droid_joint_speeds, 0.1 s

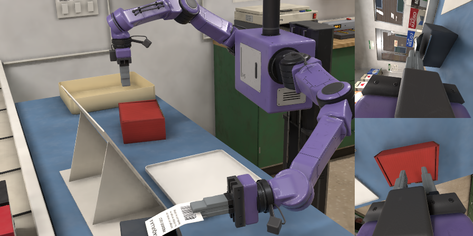R joints 128 1 49 56 -5 -104 73, 585 -36 1066, 0 0 -100, -5 -100 0, 36. L joints 76 89 81 53 -162 49 -38, 545 749 990, 100 -3 -5, -5 1 -100, 0. Torso joints 698. Base. Camera 749 1532 1481, -20 -92 -34, -97 23 -5

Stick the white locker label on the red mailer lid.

[0.01, 0.01, 0.00, 0.02, 0.00, 0.01, 0.00, 0.62, 0.00, 0.16, 0.20, 0.17, -0.25, -0.10, 0.22, 1.00, 0.000, 0.000, 0.000, 0.00]
